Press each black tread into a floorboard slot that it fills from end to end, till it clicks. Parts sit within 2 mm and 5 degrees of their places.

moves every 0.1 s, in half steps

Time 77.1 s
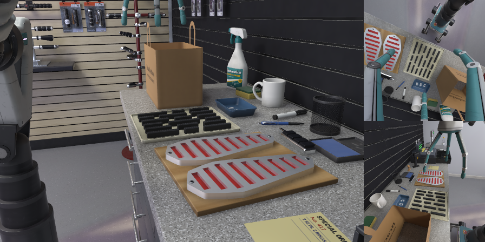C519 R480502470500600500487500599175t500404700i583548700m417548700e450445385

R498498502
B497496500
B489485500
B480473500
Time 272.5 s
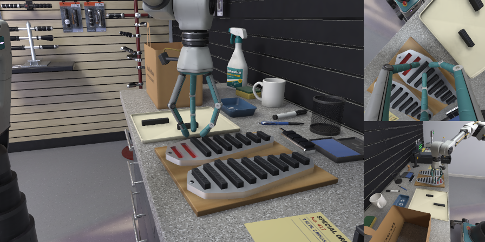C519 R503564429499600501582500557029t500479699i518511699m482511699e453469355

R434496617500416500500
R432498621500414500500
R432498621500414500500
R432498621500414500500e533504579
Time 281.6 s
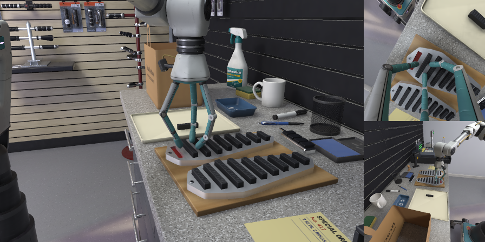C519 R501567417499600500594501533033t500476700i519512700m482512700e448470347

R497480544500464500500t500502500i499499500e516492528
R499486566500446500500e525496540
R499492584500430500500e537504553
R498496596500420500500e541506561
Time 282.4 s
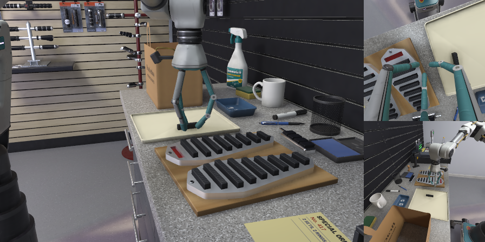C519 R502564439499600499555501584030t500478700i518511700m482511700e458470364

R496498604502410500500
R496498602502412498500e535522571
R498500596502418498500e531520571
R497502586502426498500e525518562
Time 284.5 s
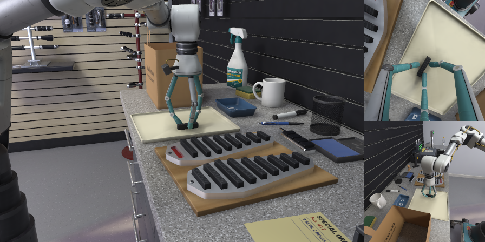C519 R501574467500600500473500596030t500478700i518511700m482511700e468480384

hold
hold
Rt500511500i493496500m507496500
hold
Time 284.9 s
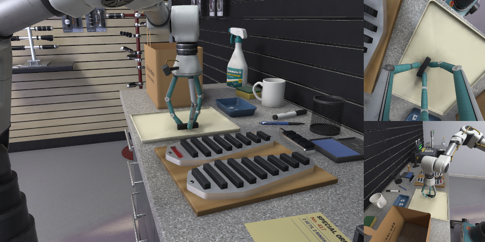C519 R501574467500600500473500596021t500484700i515509700m485509700e468480384

hold
Rt500506499i496497499m504497499
Rt500509498i495495498m505495498
Rt500511497i494493497m507493497
Rt500513497i493491497m508492497
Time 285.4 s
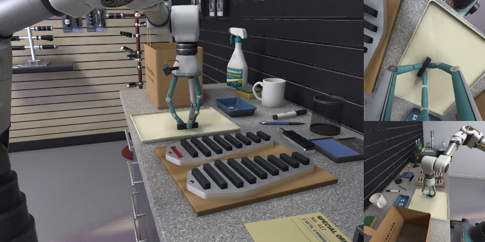C519 R501574467500600500473500596016t500487700i512508700m488508700e468480384

Rt500514495i492489496m509490496
Rt500516494i491488496m510489495
hold
hold
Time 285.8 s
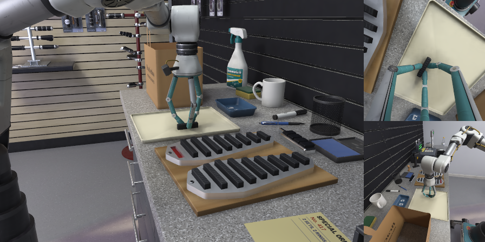C519 R501574467500600500473500596014t500488700i512508700m488508700e468480384

R498480502
R496462500500502500500e492480498
R496444492500508500500
R494438480500518500500
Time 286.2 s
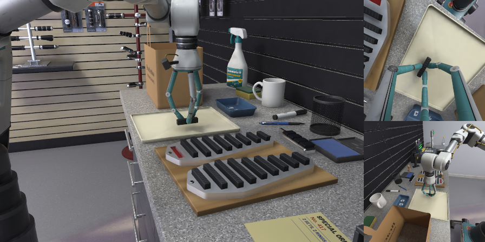C519 R501569467500600500474500597014t500488700i512508700m489508700e467477384

R491446458500536500500
R487460436500554500500
R483476416500570500500e469474427
R482488404500582500500e463476417
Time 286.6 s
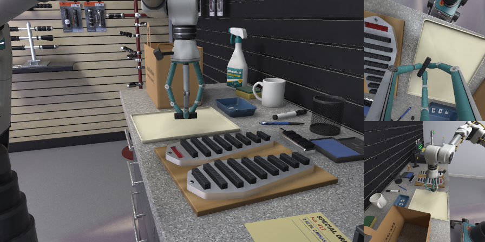C519 R500563457500600500503500600014t500488700i512508700m489508700e464473376

R480494400500586500500e459478415
R480498398500588502500e457484413
R480498398500588502500e453486413
R480498396498588502500
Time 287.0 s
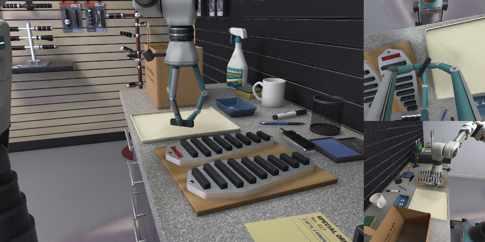C519 R497563442500600500543500590014t500488700i512508700m489508700e457469362

R480498398498590500500
R480498398498588500500
R482498406498582500500e447500421
R483498414500574500500e451500433
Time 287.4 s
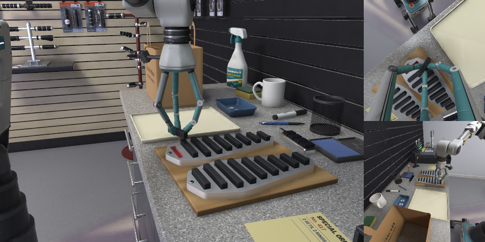C519 R494563424500600500582500557014t500488700i512508700m489508700e449468350

R487502432500560500500
R489508448498546500500
R491514466498530500500
R494518480498518500500
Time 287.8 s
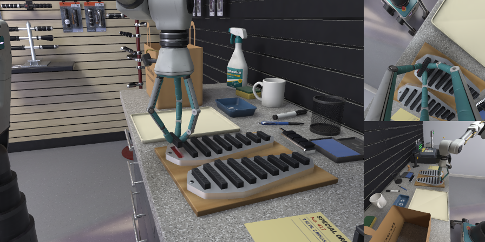C519 R493564416500600500594500535014t500488700i512508700m489508700e444469343

R496518492
R496512498
R498506500500502500500
hold
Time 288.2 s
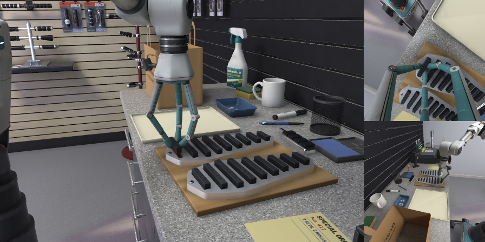C519 R493567415500600500595500533015t500488700i512508700m489508700e443470342

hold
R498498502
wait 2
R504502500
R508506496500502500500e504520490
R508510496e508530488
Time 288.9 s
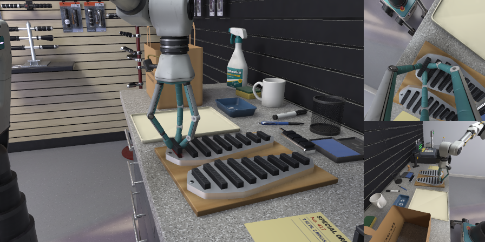C519 R493567415500600500595500532015t500488700i512508700m489508700e444470342

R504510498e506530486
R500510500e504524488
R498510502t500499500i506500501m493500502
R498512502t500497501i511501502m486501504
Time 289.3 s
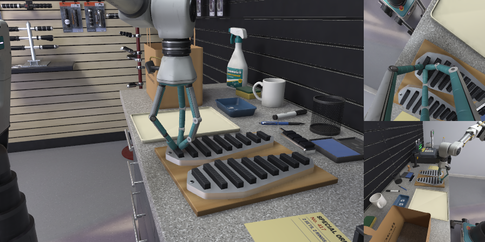C519 R494568414500600500595500532006t500490699i507506698m494506698e445474340

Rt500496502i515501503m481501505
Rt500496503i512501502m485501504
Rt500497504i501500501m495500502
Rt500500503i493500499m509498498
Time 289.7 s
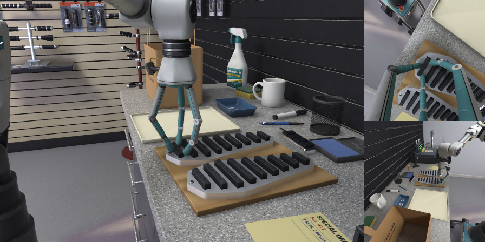C519 R494569414500600500595500532031t500485701i522508701m475509703e445474341

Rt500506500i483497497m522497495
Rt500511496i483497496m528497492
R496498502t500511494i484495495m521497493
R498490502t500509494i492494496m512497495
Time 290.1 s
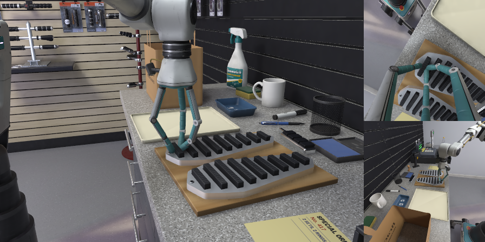C519 R494569414499600500595501532010t500487702i507509699m497509698e445474341

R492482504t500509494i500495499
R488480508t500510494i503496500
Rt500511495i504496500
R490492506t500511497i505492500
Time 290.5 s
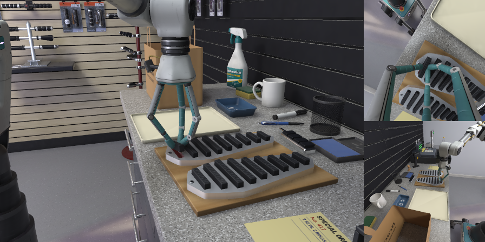C519 R494567415500600500595500532011t500490697i509511700m500511697e444473340

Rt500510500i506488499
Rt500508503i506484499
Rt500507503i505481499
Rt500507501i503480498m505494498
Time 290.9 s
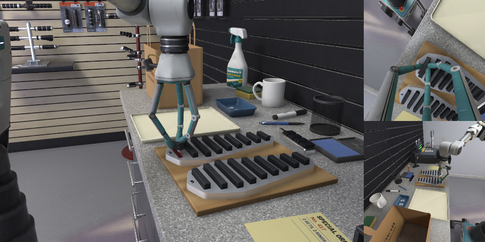C519 R493567415500600500595500531013t500489703i514509700m504510695e444473340

Rt500508497i499479497
hold
hold
hold
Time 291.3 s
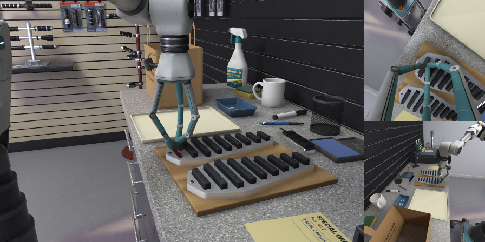C519 R494566415500600500595500531013t500487703i515507701m505508695e444473340

R496506500502506502500
R500510496502510502500
R500516496502510502500
R498518498
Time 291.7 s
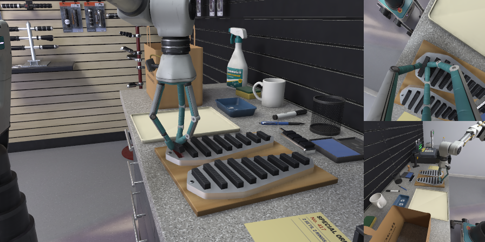C519 R494567415500600501596500528013t500487703i515506701m506507695e444474340

R496516500
R494512502
hold
hold
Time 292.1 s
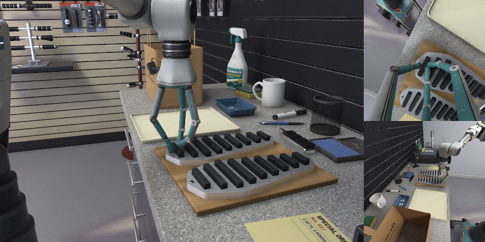C519 R494569414500600502597500526013t500486703i515506701m506507694e444475339

R494506504
Rt500503495i493501497
Rt500499496i490502496
Rt500499496i487502495
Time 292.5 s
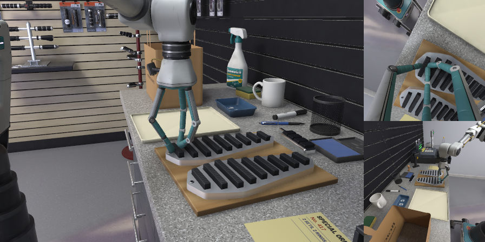C519 R494569414500600502597500526014t500486699i513508700m505508695e445475339

Rt500504496i489499496
R496494502t500508497i496498499
R496488502t500510499i499498500
R492482504t500509503i499497500
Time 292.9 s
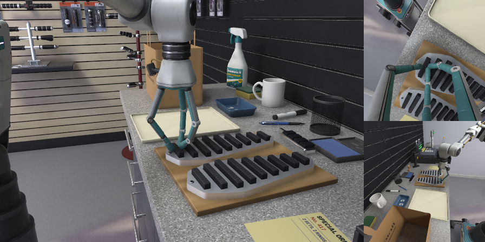C519 R494569414499600501596500526013t500488698i513510700m504510695e445475339

R488482506t500508503
R488486506t500508503
Rt500507500i496494499
Rt500507496i495491497
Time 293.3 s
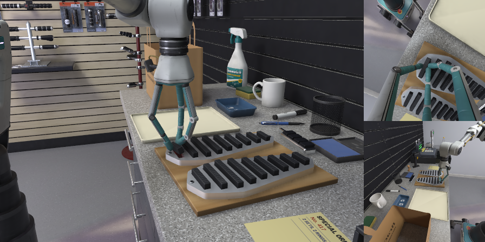C519 R493567415500600501596500526013t500490704i513510701m505510695e444474339

R496496504t500498496i496493498
Rt500492497i495490497
hold
Rt500507498i498497500
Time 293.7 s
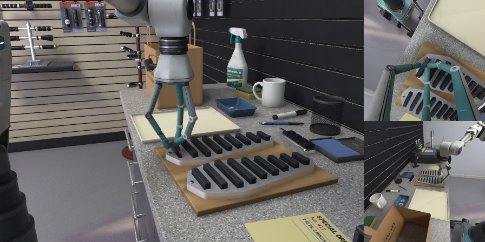C519 R493567415500600502596500526014t500482700i513507700m504506695e444474339

Rt500515497i497498500
Rt500519496i496498499
Rt500519495i496496498
Rt500512497i496495497
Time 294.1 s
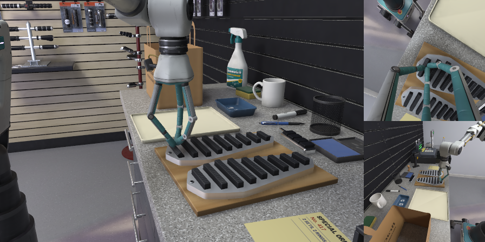C519 R492567415499600502596500526004t500499697i513508700m505507695e444474339

Rt500495502i496496498
Rt500490503i497498499
Rt500491502i498499500
Rt500495501i496499499
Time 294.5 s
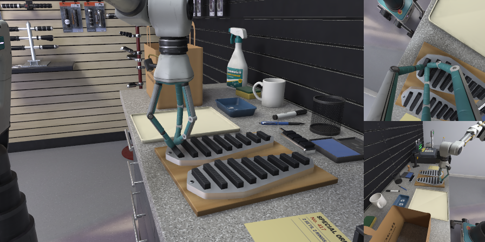C519 R492567415499600501596500526009t500491700i513507700m505506695e444474339

Rt500498500i495498499
Ri493497498
R498496502t500497500i498499500m485503505
R498486502t500492500i503502499m481506505
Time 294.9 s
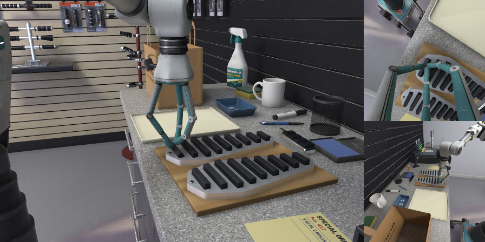C519 R492567415499600501596500526009t500489700i512507700m502506696e444474339

R498472502t500487500i510506499m477507504
R498456502500494498500t500484500i515508499m481507501
R498450502498484494500t500483500i515509500m483507500e486484496
R500456502498468490500t500483500i515508501m484508500e484488492
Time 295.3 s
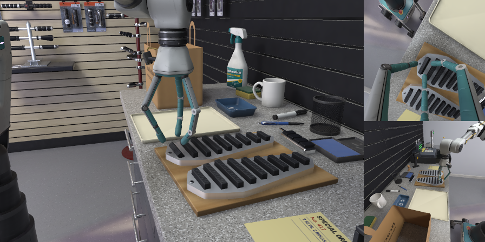C519 R492562415500600501596499529047t500470700i526515699m475515700e443472339

R502466502496452484500t500483500i514508501m484508500e484494488
R502480504494438480500t500485500i513507500m487507500e486506482
R504488504494430478500t500491500e486512478
R504494504494426476500e484518474
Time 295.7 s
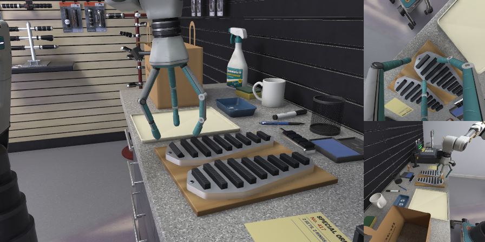C519 R494558415508600500586493551082t500452700i541523700m459523700e441472337

R504498502494424476500
R504498502494424474500
R504498502494424476500
R504500502494430476500
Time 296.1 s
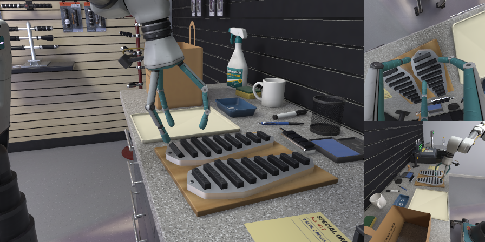C519 R496558415521598504553485584086t500450700i543525699m457524700e438475332

R504502502494436478500e477530466
R504506500496448482500
R502508500496460488500
R500512502498474492500
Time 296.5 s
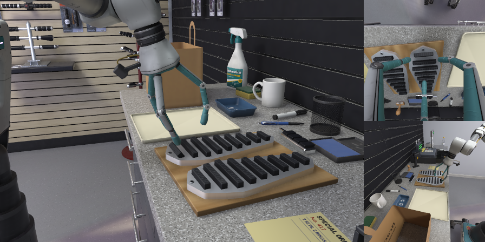C519 R497559416529595510523483596086t500450700i543525699m457524700e435479328

R500514502498484494500
hold
R498504502
hold
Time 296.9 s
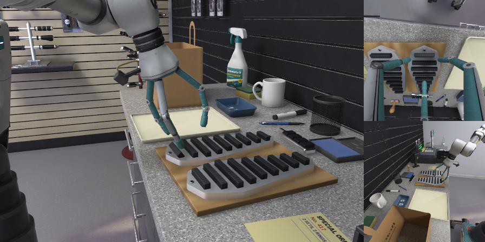C519 R497561416531594511516484597086t500450700i543525699m457524700e434481327

hold
hold
Rt500498500i501501500m512493500
Rm515491502
Rm524487496
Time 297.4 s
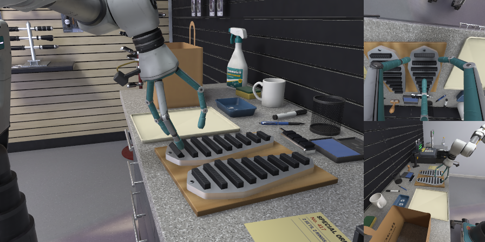C519 R497561416531594511516484597081t500449700i544525699m467519700e434481327

Rm523487494
Rm523487493
Rm522487491
Rm521488490
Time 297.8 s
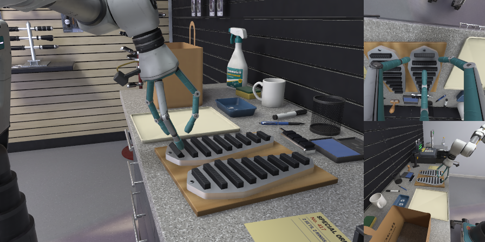C519 R497561416531594511516484597059t500449700i544525699m496503693e434481327

Rm520488488
Rm519489487
Rm518489486
Rm513492487
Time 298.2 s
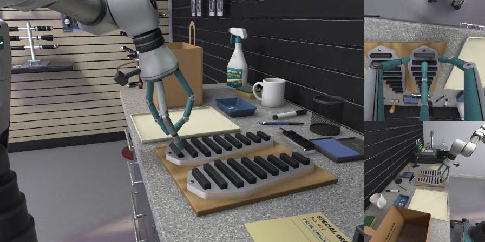C519 R497561416531594511516484597069t500449700i544525699m518490679e434481327

Rm508495489
Rm505498491
Rm503498491
R498500502m503499491
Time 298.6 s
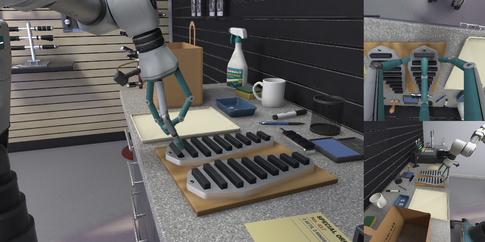C519 R497561416531594511516484597079t500449700i544525699m530483663e434481327

R498510502m502499491
R498524502m502499492
R498530502
R496532502
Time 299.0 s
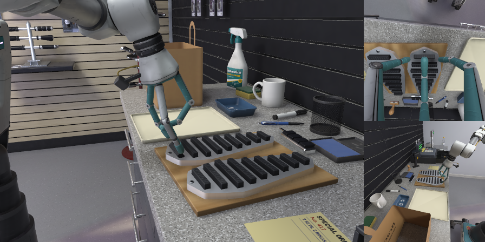C519 R498563416531594511516484597081t500449700i544525699m533481653e435482327

R498524502
R496516502
R498508502
hold
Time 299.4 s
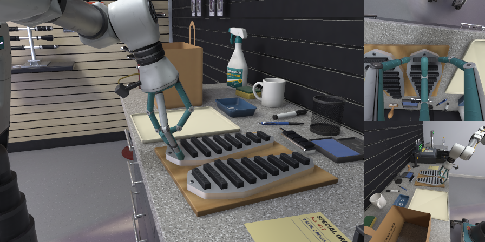C519 R497567416531594511516484597081t500449700i544525699m533481652e436484327

hold
hold
Rt500511500i491495500
hold
Rt500510500i487493500
